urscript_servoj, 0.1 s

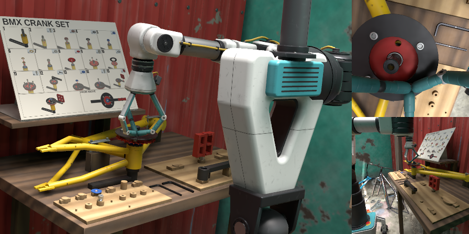R joints 92 29 -85 116 90 -95 -85, 515 -14 127, 0 0 -100, -99 14 0, 2, tips 0 -6 166, 7 5 167, -8 3 167. Torso joints 308. Base. Camera -675 800 531, 76 -61 -22, -60 -79 11
servoj([1.6112, 0.5040, -1.4757, 2.0228, 1.5769, -1.6576, -1.4815])
rq_move(251)
set_thumb([0.000, -0.006, 0.166])
set_index([0.007, 0.005, 0.167])
set_middle([-0.008, 0.003, 0.167])
set_torso([0.308])
set_base([0.000, 0.000, 0.0000])

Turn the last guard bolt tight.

servoj([1.6085, 0.5039, -1.4720, 2.0211, 1.5771, -1.6609, -0.9202])
rq_move(255)
set_thumb([0.000, -0.001, 0.163])
set_index([-0.001, -0.001, 0.162])
set_middle([0.003, -0.001, 0.162])
